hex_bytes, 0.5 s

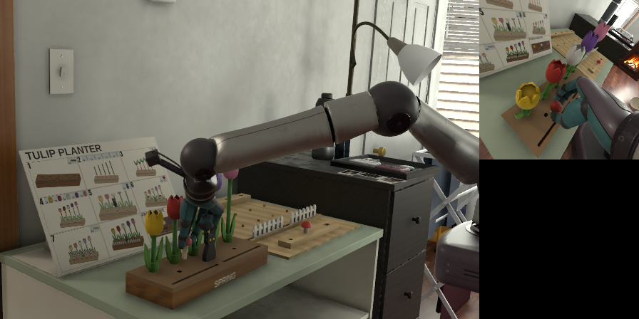R -94 378 1142, -24 97 7, 26 -1 97, 20, tips 15 28 124, 24 63 126, 6 63 125, -10 42 56, -22 41 51. Base. Camera 495, 1 17 98, 100 -5 0

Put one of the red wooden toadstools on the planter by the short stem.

7F37E98AB805808803F0F800800800800800800800800800800800800800800800800800800
